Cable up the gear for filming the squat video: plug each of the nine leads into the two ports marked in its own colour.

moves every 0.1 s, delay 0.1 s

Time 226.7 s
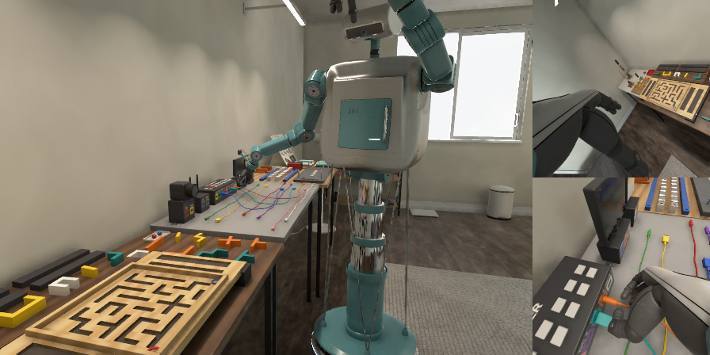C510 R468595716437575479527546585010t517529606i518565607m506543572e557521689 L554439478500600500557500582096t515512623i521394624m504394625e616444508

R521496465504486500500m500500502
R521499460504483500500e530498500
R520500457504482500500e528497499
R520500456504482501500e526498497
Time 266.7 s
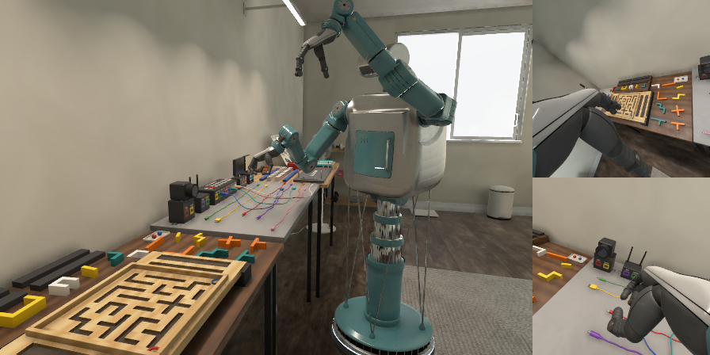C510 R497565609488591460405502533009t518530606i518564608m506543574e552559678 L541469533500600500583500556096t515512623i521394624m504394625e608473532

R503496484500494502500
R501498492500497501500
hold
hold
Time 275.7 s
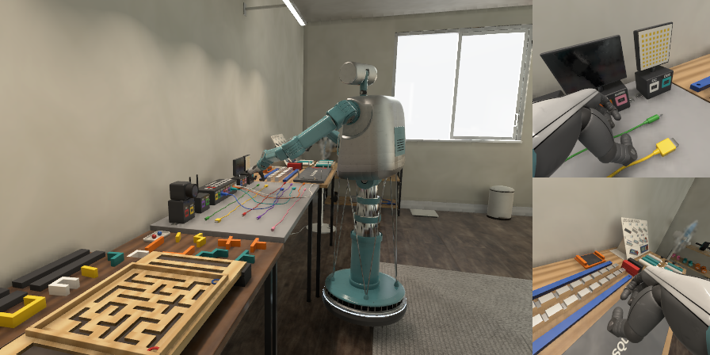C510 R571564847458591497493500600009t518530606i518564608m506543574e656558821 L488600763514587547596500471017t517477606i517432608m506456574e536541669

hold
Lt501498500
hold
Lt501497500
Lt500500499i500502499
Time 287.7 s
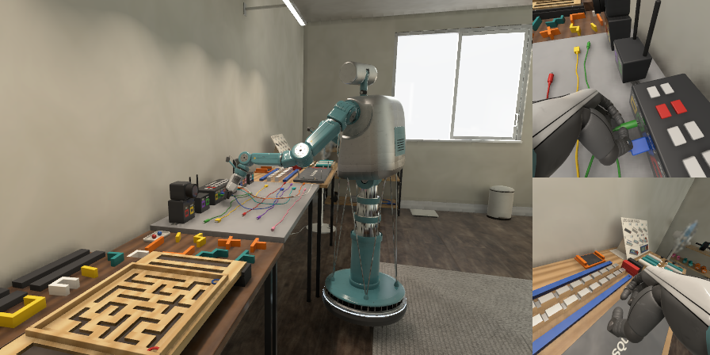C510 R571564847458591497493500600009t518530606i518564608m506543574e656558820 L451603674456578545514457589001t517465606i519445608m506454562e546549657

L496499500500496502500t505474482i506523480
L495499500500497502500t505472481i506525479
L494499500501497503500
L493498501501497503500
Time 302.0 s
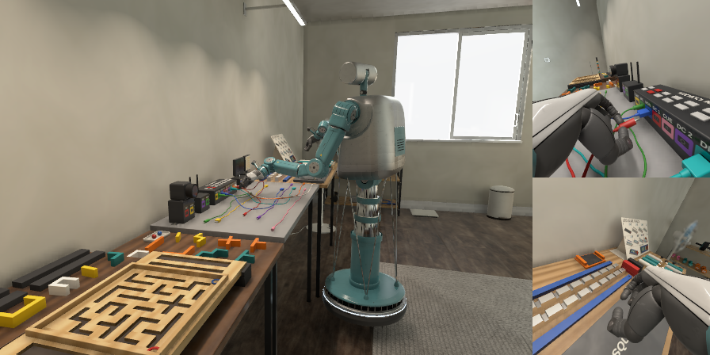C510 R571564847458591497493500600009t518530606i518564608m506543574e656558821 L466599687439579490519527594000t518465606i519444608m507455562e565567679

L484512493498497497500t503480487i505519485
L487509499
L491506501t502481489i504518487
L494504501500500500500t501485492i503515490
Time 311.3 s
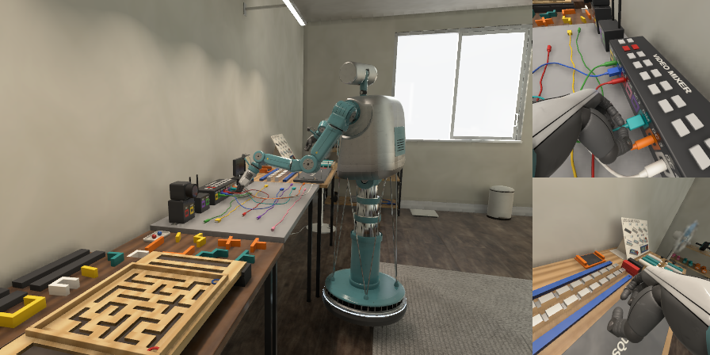C510 R571564847458591497493500600009t518530606i518564608m506543574e656558821 L463603713454575548525459588000t517464607i519447609m507456574e559563685

Lt501498498i501504497
Lt501491495i502510494m500500497
Lt501494496i502508495
Lt501493496i501508495m500500497
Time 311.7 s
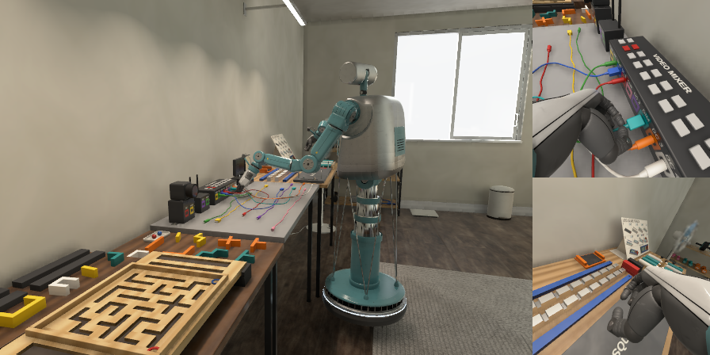C510 R571564847458591497493500600009t518530606i518564608m506543574e656558821 L463603713454575547524459588000t518463606i520447608m507456572e559563685

L498499501500499501500t501492496i501509495m500500497
L496499501i501510494m500500497
L495499502500499500500t501491495m500500497
L494499502500498500500t502490495i502511494
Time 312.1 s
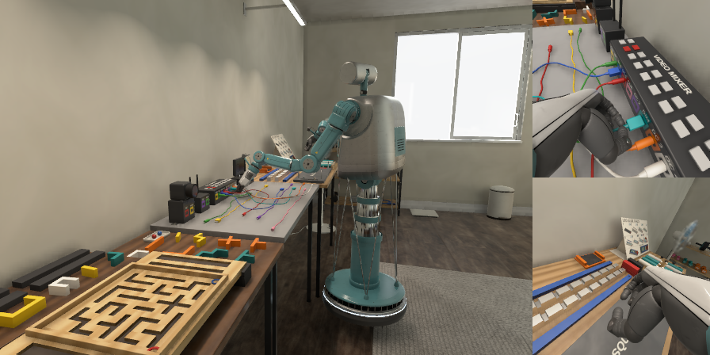C510 R571564847458591497493500600009t518530606i518564608m506543574e656558821 L463603713453575547523459588000t516463606i520447608m507456569e559563685

L493498502i501512493m500500498
L493498502500498501500t503489494i501512492
L492497503500498501500i502513492
L491497503501498501500t503488493i502513491
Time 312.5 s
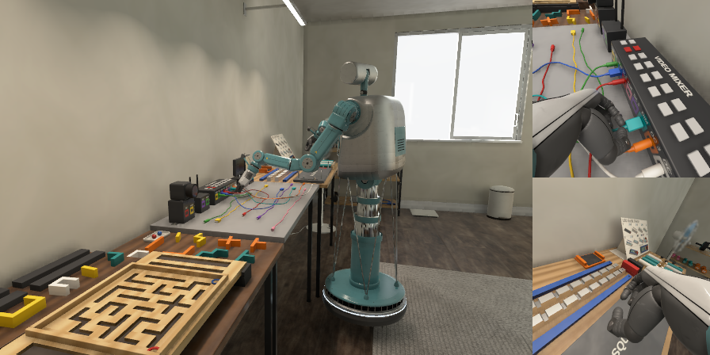C510 R571564847458591497493500600009t518530606i518564608m506543574e656558820 L462603713452575545520460589000t515463606i519447608m507456567e558562687

L490497503t504487493
L490497503500499501500
Lt504486493i503514491m500500499
hold
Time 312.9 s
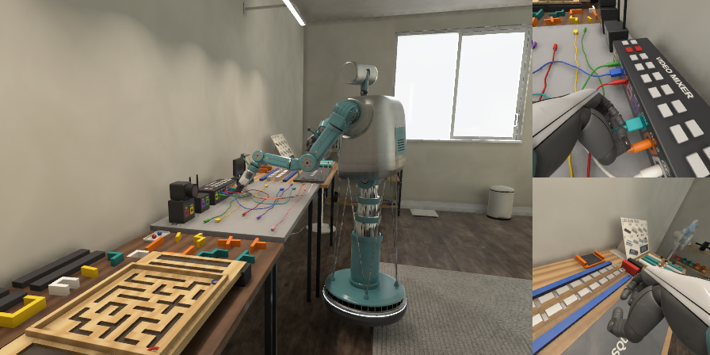C510 R571564847458591497493500600009t518530606i518564608m506543574e656558821 L462603713451575544519460590000t515463606i519447608m507456566e558562687

Lt504485492i503515490
hold
Lt505484491i504516489m500500499
hold
Lt505483490i504517488
hold
L492498502t505484491i504515489
L496499501t503493497i501505495m500500502
L499500500t503503501i499493499m499501507
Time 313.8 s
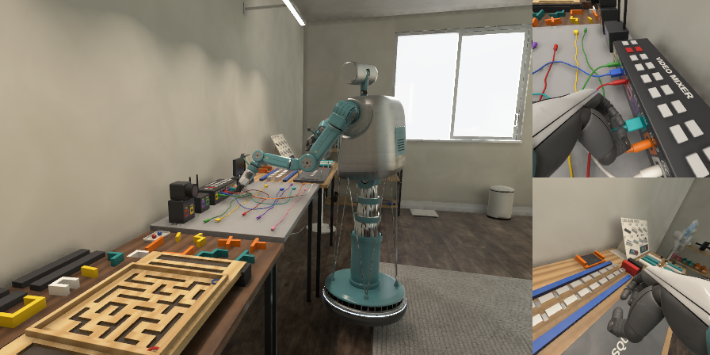C510 R571564847458591497493500600009t518530606i518564608m506543574e656558821 L462603713451575545519459589000t515463605i519447608m507456566e558562687

Lt503507501i499489500m499501506
L499499500t502508502i498488501m500500503
L500498500t501508502m500500502
L502495500t502506501i500498500m500500502
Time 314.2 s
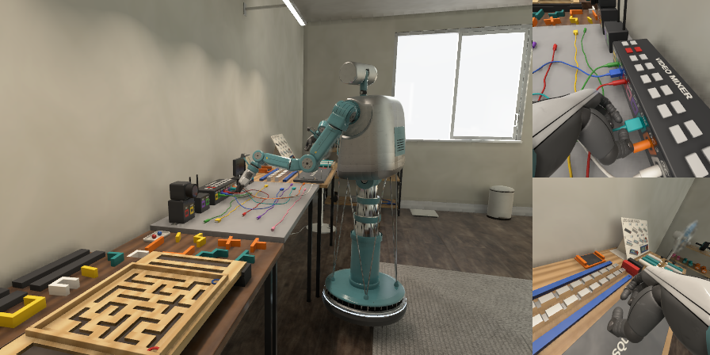C510 R571564847458591497493500600009t518530606i518564608m506543574e656558821 L462602713450575545519459589009t517470606i517435608m506457571e558562687

L505492499i500501500m500500503
L510488498500501500500t500499500
L515485498500502500500
L519486502499504500500t499497500
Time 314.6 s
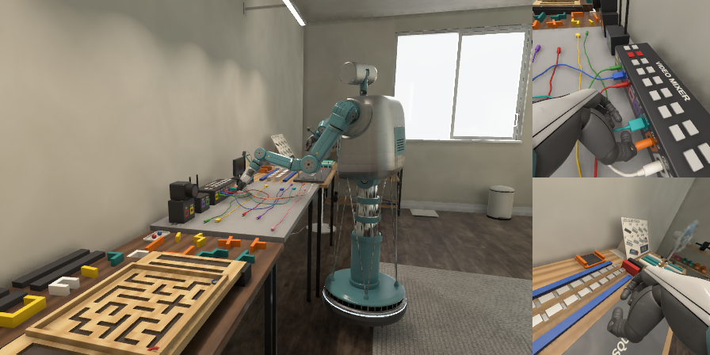C510 R571564847458591497493500600009t518530606i518564608m506543574e656558821 L466597712451574545521459589010t518472607i517435608m506457574e561564685

L523490507498508501500e515509489
L525494512497512501500
L526498517496515502500
L526500521496517502500
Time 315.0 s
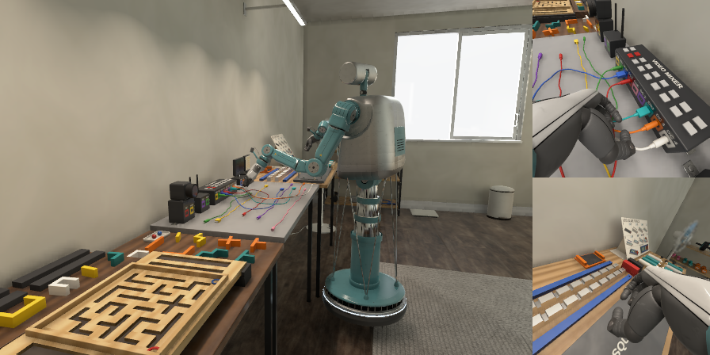C510 R571564847458591497493500600009t518530606i518564608m506543574e656558821 L478595718458576550538465585009t518470607i517436608m506457574e568568681

L526501522496519503500
L526501522497519503500
L526501522497518503500e513504486
L526500522497518503500e510503486
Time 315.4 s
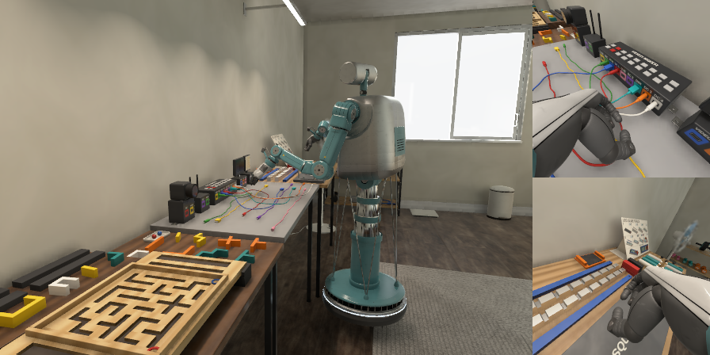C510 R571564847458591497493500600009t518530606i518564608m506543574e656558821 L488595727468577555559471575009t518470607i517436608m506457574e575571676

L526500522497519504500e510502487
L526500523497519504500e510502488
L526500522498518504500e508501488
L525500522498518504500
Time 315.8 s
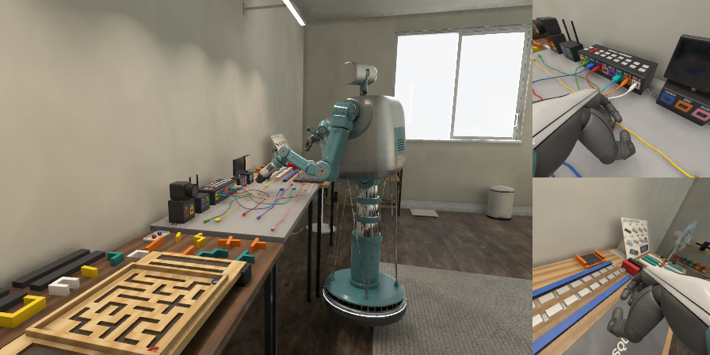C510 R571564847458591497493500600009t518530606i518564608m506543574e656558821 L500595736479578559579478558009t518470607i517436608m506457574e579571671

L525501522498519504500
L526501522499519504500
L526500522499518505500
L526500522499518505500
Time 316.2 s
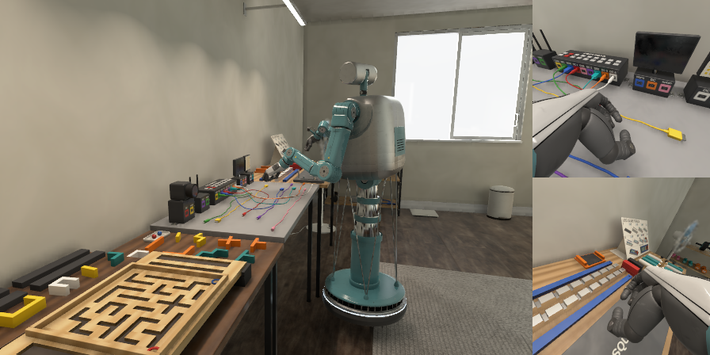C510 R571564847458591497493500600009t518530606i518564608m506543574e656558821 L511595746490579561593485535009t518470607i517436608m506457574e581572667

L525500522500518505500e498497490
L525501522500519504500
L526501522500519504500
L525503523501518505500
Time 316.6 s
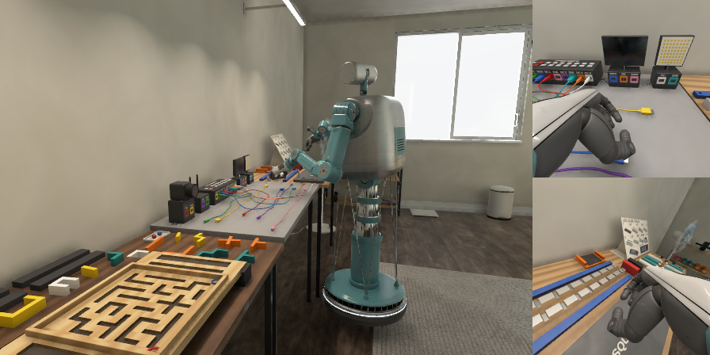C510 R571564847458591497493500600009t518530606i518564608m506543574e656558820 L523595755501579562599492508009t518470607i517436608m506457574e580570664

L525507523502518505500
L524510521501518504500
L521510518501516503500
L516509514501512503500
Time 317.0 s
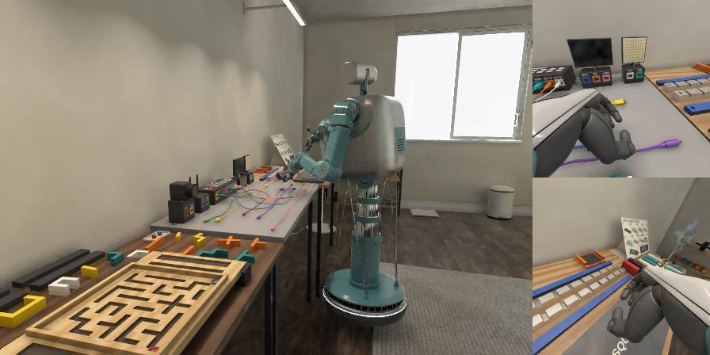C510 R571564847458591497493500600009t518530606i518564608m506543574e656558820 L534599765513578561598499481009t518470607i517436608m506457574e579570663

L511507510501508502500
L507504506501505501500
hold
hold
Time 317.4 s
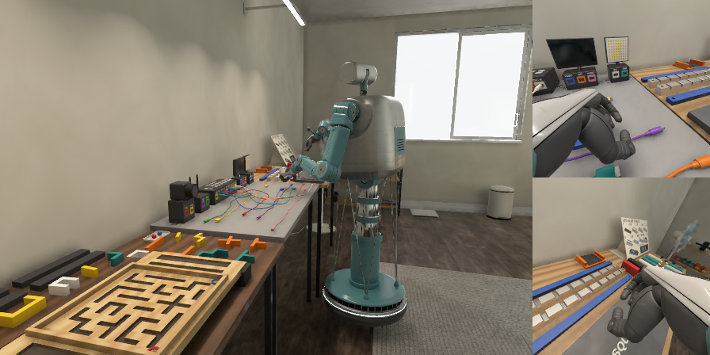C510 R571564847458591497493500600009t518530606i518564608m506543574e656558820 L537601767515578561597501475009t518470607i517436608m506457574e578570663

hold
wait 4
L501502504t500503500i500497500
L503505510
L505510518500501500500e499503515
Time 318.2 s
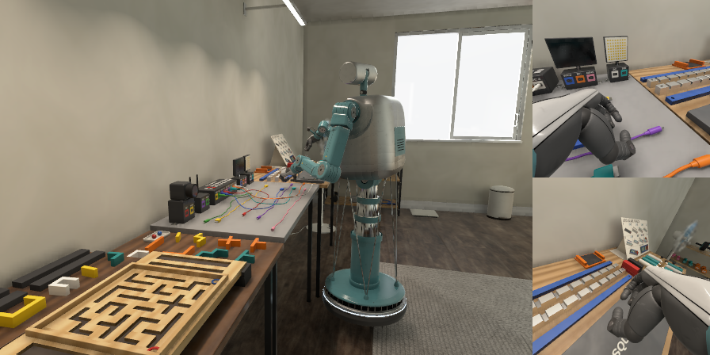C510 R571564847458591497493500600009t518530606i518564608m506543574e656558820 L537602769516578561597500475012t518472607i517433608m506457574e579570665

L507513523
L507514526500501499500
L507515524500502499500
L505514518
